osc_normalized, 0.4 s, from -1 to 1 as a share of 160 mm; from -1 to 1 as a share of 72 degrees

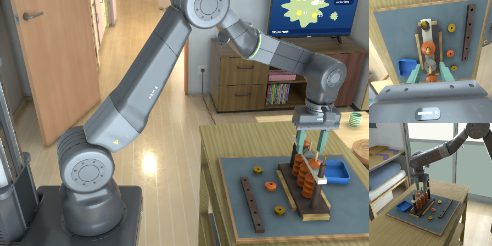R 638 148 963, 0 0 -100, -100 -4 0, 47. Base. Camera 285 -685 1534, 1 86 -51, 100 -1 0

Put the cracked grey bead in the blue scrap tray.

[0.001, 0.000, -0.055, 0.000, 0.000, 0.000, 0.15, 0.000, 0.000, 0.000]
